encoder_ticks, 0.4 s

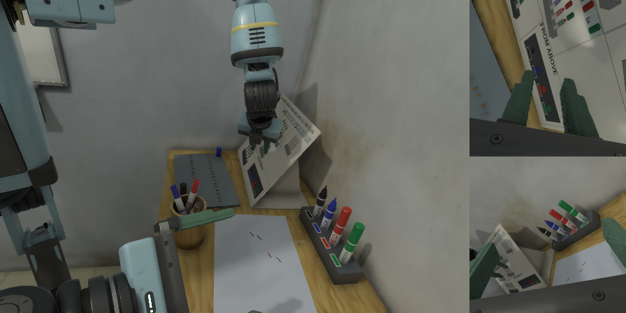R joints 61 -13 -73 58 120 -20 140, 420 332 244, 7 99 -10, 75 -12 -65, 110. L joints 23 116 -73 116 62 -47 -26, 87 672 168, -27 41 -87, 84 55 0, 29. Torso joints 489. Base. Camera 563 194 503, -68 55 -49, 58 81 11
2745,1895,1213,2712,3414,1823,3641,110,2305,3367,1213,3371,2749,1517,1750,29,489,0,0,2048

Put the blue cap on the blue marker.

2742,1894,1215,2709,3414,1821,3638,110,2300,3352,1028,3300,2819,1652,1874,29,490,0,0,2048
